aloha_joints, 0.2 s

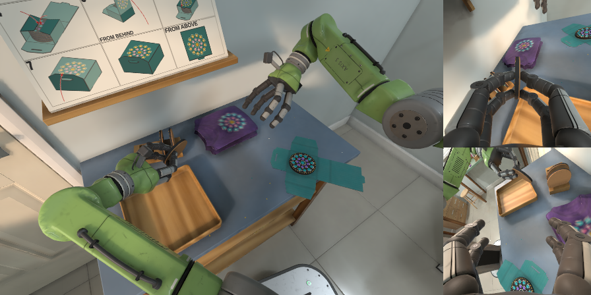R joints -6 29 17 58 110 -143 90, 545 40 1011, -27 73 -62, 91 -2 -42, 108, tips 18 -62 147, 18 62 147, -18 62 147, -18 -62 147. L joints 44 -5 27 80 99 -114 26, 521 313 960, 64 -61 -48, -77 -54 -35, 4, tips 18 10 146, 18 -10 146, -18 -10 146, -18 10 145. Torso joints 780. Base. Camera 159 273 1399, 60 -19 -77, -32 -95 -2
[0.764, -0.091, 0.463, 1.401, 1.732, -1.988, 0.447, 0.03, 0.018, 0.010, 0.146, 0.018, -0.010, 0.146, -0.018, -0.010, 0.146, -0.018, 0.010, 0.145, -0.098, 0.508, 0.301, 1.011, 1.914, -2.488, 1.575, 0.86, 0.018, -0.062, 0.147, 0.018, 0.062, 0.147, -0.018, 0.062, 0.147, -0.018, -0.062, 0.147, 0.780, 0.000, 0.000, 0.000]

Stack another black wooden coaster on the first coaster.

[0.704, -0.068, 0.427, 1.354, 1.887, -2.081, 0.250, 0.00, 0.018, 0.001, 0.142, 0.018, 0.004, 0.140, -0.018, 0.004, 0.139, -0.018, -0.003, 0.140, -0.106, 0.530, 0.301, 0.986, 1.918, -2.486, 1.591, 0.86, 0.018, -0.062, 0.147, 0.018, 0.062, 0.147, -0.018, 0.062, 0.147, -0.018, -0.062, 0.147, 0.780, 0.000, 0.000, 0.000]
